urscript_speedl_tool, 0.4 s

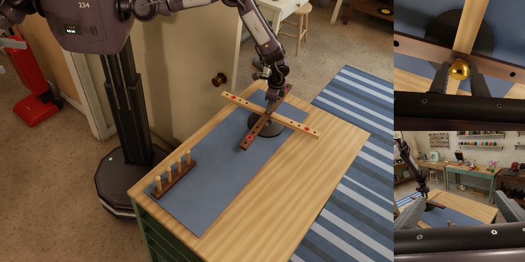R -499 495 713, 99 7 -9, -9 -5 -99, 110. L 324 960 1010, 0 100 0, 39 0 92, 30. Base. Camera 1087, 0 74 67, 100 0 0

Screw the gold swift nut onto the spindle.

speedl(in_tool([0.000, 0.000, 0.001, 0.00, 0.00, 0.00]), a=5) # right
rq_move(0) # right
speedl(in_tool([0.005, 0.000, 0.023, 0.00, 0.00, 0.00]), a=5) # left
rq_move(254) # left
set_base([0.000, 0.000, 0.000])
